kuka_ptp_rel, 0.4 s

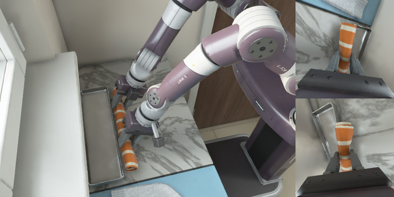R joints -13 52 -10 104 -44 9 -35, 595 -86 68, 47 0 -88, -88 -1 -47, 34. L joints -16 52 -9 102 -47 11 -28, 595 70 69, 48 1 -88, 88 2 48, 33. Torso joints 654. Base. Camera 624 479 771, -15 -62 -77, -97 23 0

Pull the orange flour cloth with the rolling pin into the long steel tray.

R: PTP_REL {A1 2.79, A2 8.18, A3 -2.97, A4 -14.84, A5 26.27, A6 11.14, A7 -29.35}
R: GRIP(23.7)
L: PTP_REL {A1 0.42, A2 9.67, A3 -4.11, A4 -16.20, A5 26.12, A6 11.57, A7 -26.60}
L: GRIP(23.3)
